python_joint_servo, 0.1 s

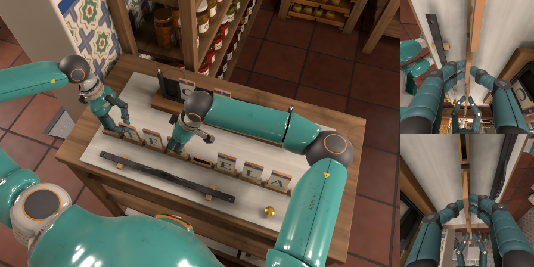R joints 111 35 -75 102 92 -69 -88, 418 113 115, 0 34 -94, -100 0 0, 5, tips 0 -13 146, 12 9 147, -12 9 147. L joints 95 101 -75 120 -64 66 36, 412 284 121, 0 -34 -94, 100 0 0, 5, tips 0 13 146, 12 -9 148, -12 -10 147. Torso joints 417. Base. Camera 27 -136 941, 46 20 -86, 36 -93 -2
right.servo_j([1.935, 0.604, -1.303, 1.789, 1.602, -1.205, -1.539])
right.gripper.move(0.005)
right.move_thumb(0.000, -0.013, 0.146)
right.move_index(0.012, 0.009, 0.147)
right.move_middle(-0.012, 0.009, 0.147)
left.servo_j([1.656, 1.760, -1.313, 2.092, -1.116, 1.157, 0.633])
left.gripper.move(0.005)
left.move_thumb(0.000, 0.013, 0.146)
left.move_index(0.012, -0.009, 0.148)
left.move_middle(-0.012, -0.010, 0.147)
torso.move(0.417)
base.move(0.000, 0.000, 0.000)

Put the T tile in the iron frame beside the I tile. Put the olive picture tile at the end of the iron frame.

right.servo_j([1.954, 0.613, -1.284, 1.789, 1.627, -1.226, -1.542])
right.gripper.move(0.000)
right.move_thumb(0.000, 0.002, 0.138)
right.move_index(0.012, -0.003, 0.141)
right.move_middle(-0.012, -0.002, 0.141)
left.servo_j([1.677, 1.766, -1.291, 2.088, -1.095, 1.192, 0.642])
left.gripper.move(0.000)
left.move_thumb(0.000, -0.006, 0.136)
left.move_index(0.012, 0.006, 0.140)
left.move_middle(-0.012, 0.004, 0.140)
